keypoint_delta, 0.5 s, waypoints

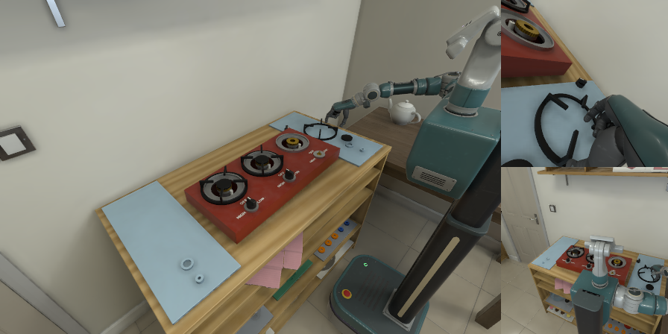R 412 635 1181, -20 98 6, -94 -21 26, 42, tips 15 8 125, 15 86 125, 6 44 74, -10 40 66, -21 39 59. Base. Camera 1558, -2 61 79, 100 4 0

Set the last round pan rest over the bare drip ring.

R500531500496499502504500499t500500500i500499500m500500499r500500500l500500500 B500500500
